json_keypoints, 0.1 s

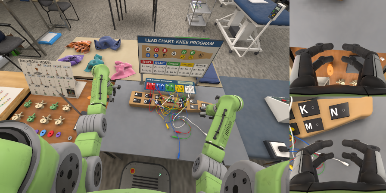R 489 -362 845, 26 -5 -97, -18 -98 0, 19, tips 18 -18 131, 18 17 131, -18 18 131, -18 -18 131. L 552 301 846, 0 0 -100, -100 -6 0, 19, tips 18 17 130, 18 -18 131, -18 -18 131, -18 18 131. Base. Camera 105 8 1539, 57 6 -82, 11 -99 0
{"right": {"points": [458.3, -356.6, 960.7, 492.6, -343.0, 844.9, 485.5, -381.8, 844.9], "thumb": [18.4, -17.9, 131.0], "index": [18.4, 17.5, 130.8], "middle": [-18.4, 17.7, 130.5], "ring": [-18.4, -17.8, 130.6]}, "left": {"points": [551.5, 301.7, 965.5, 532.1, 299.9, 845.6, 571.0, 302.3, 845.5], "thumb": [18.2, 17.4, 130.4], "index": [18.4, -17.6, 130.8], "middle": [-18.4, -18.0, 130.9], "ring": [-18.4, 17.5, 130.7]}, "base": [0.0, 0.0, 0.000]}

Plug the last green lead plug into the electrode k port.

{"right": {"points": [458.2, -356.5, 960.7, 492.5, -343.0, 844.9, 485.4, -381.7, 844.9], "thumb": [18.3, -17.9, 131.0], "index": [18.4, 17.4, 130.8], "middle": [-18.4, 17.5, 130.4], "ring": [-18.4, -17.6, 130.4]}, "left": {"points": [552.7, 296.7, 968.3, 533.1, 294.8, 848.3, 572.1, 297.3, 848.3], "thumb": [18.2, 17.8, 130.5], "index": [18.4, -18.1, 131.0], "middle": [-18.4, -18.2, 131.0], "ring": [-18.4, 17.5, 130.8]}, "base": [0.0, -0.1, -0.001]}
